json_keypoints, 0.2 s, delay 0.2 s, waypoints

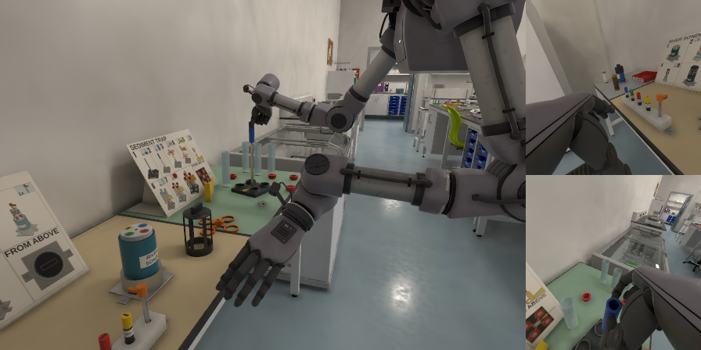R 605 -483 1090, 39 10 -91, 11 -99 -7, 10, tips 16 28 108, 22 60 110, 5 45 62, -12 43 56, -28 40 50. L 325 315 931, 44 12 -89, -16 -96 -21, 96, tips 15 12 123, 26 -105 124, 5 -106 125, -16 -106 122, -40 -102 103. Base. Camera 133 778 1284, 30 -91 -29, -95 -32 0
{"right": {"points": [558.1, -495.2, 1200.3, 603.4, -468.2, 1091.5, 606.5, -497.8, 1089.5], "thumb": [15.5, 27.6, 108.3], "index": [22.1, 60.3, 109.8], "middle": [5.0, 44.8, 62.3], "ring": [-11.8, 42.8, 56.0], "little": [-27.8, 40.1, 50.4]}, "left": {"points": [272.3, 300.7, 1037.8, 315.7, 259.6, 918.7, 334.6, 371.3, 943.5], "thumb": [15.0, 12.0, 123.1], "index": [25.9, -105.4, 124.4], "middle": [5.0, -106.2, 125.3], "ring": [-16.1, -106.4, 121.7], "little": [-39.7, -102.0, 103.2]}, "base": [0.0, 0.0, 0.000]}

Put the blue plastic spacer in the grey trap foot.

{"right": {"points": [557.8, -494.1, 1179.4, 603.6, -472.0, 1070.3, 605.7, -491.8, 1069.0], "thumb": [16.2, 35.5, 105.6], "index": [21.1, 51.8, 105.4], "middle": [5.0, 44.8, 62.2], "ring": [-11.7, 42.9, 56.1], "little": [-27.3, 39.3, 51.2]}, "left": {"points": [271.5, 300.7, 1037.5, 315.8, 259.6, 918.7, 334.5, 371.3, 943.6]}, "base": [0.4, 0.2, 0.000]}
